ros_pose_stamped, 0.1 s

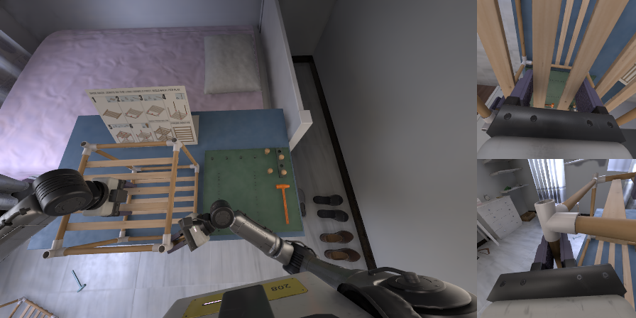R 183 200 241, -36 93 -3, 93 36 1, 14. L 337 322 279, 2 -9 -100, 99 -14 3, 70. Base. Camera 215 -10 785, 36 -6 -93, -17 -98 0
right_pose: {position: {x: 0.1828, y: 0.2003, z: 0.2413}, orientation: {x: -0.401, y: -0.594, z: -0.397, w: 0.574}}
right_gripper: {position: 0.0145}
left_pose: {position: {x: 0.3367, y: 0.3218, z: 0.2791}, orientation: {x: 0.755, y: 0.655, z: -0.021, w: 0.038}}
left_gripper: {position: 0.0703}
base: {forward: 0.0000, left: 0.0000, turn_left: 0.000}

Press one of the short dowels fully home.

right_pose: {position: {x: 0.1834, y: 0.1981, z: 0.2412}, orientation: {x: -0.399, y: -0.590, z: -0.398, w: 0.578}}
right_gripper: {position: 0.0000}
left_pose: {position: {x: 0.3371, y: 0.3228, z: 0.2800}, orientation: {x: 0.756, y: 0.653, z: -0.019, w: 0.036}}
left_gripper: {position: 0.0605}
base: {forward: 0.0001, left: -0.0001, turn_left: 0.000}
